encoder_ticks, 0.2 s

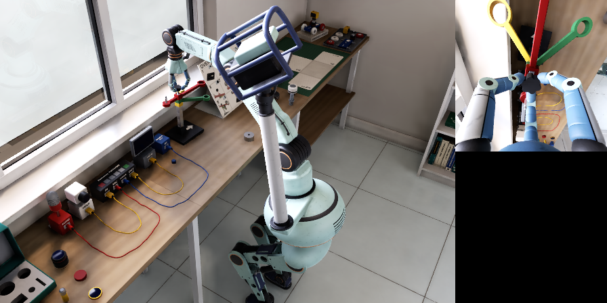R joints 6 27 50 1 90 -162, 575 -61 277, 3 -1 -100, -91 41 -3, 25, tips 0 -21 145, 18 10 145, -18 10 146. Torso joints 145. Base. Camera -576 1255 1309, 43 -65 -63, -83 -55 0
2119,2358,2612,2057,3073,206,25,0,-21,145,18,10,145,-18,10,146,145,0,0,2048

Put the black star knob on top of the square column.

2120,2360,2611,2057,3073,205,11,-1,1,134,-13,-4,125,14,-9,121,145,0,0,2048
